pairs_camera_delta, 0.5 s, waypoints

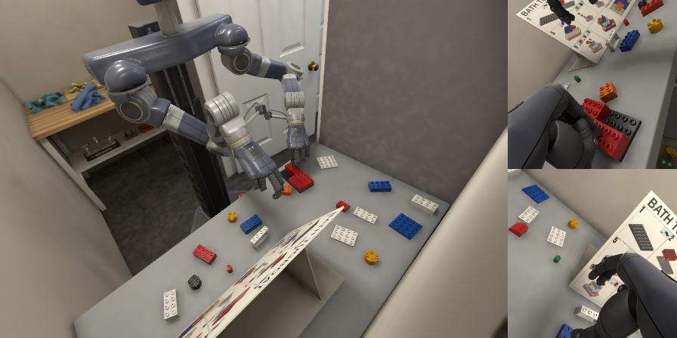R 34 46 671, 13 73 68, 66 45 -60, 72, tips 15 3 125, 24 90 125, 6 90 125, -10 40 66, -21 40 60. L 149 -17 894, 11 88 46, 9 -47 88, 0, tips 21 -44 80, 17 -49 125, 6 -43 75, -10 -41 66, -23 -38 59. Base. Camera 651, -13 -73 -67

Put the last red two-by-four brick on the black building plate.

R: position x=-1 y=-2 z=+0 rotation rx=-0.1 ry=+0.1 rz=-0.1 grip=+1 index index_x=+0 index_y=+0 index_z=+0 middle middle_x=+0 middle_y=+0 middle_z=+0 ring ring_x=+0 ring_y=+0 ring_z=+0 little little_x=+0 little_y=+0 little_z=+0 | L: position x=-2 y=-6 z=-5 rotation rx=+0.1 ry=+0.1 rz=-0.1 thumb thumb_x=+1 thumb_y=-1 thumb_z=+0 index index_x=+0 index_y=+1 index_z=+0 middle middle_x=+0 middle_y=+0 middle_z=+0 ring ring_x=+0 ring_y=+0 ring_z=+0 little little_x=+0 little_y=+0 little_z=+0 | base forward=+0 left=+0 turn_left=+0.0
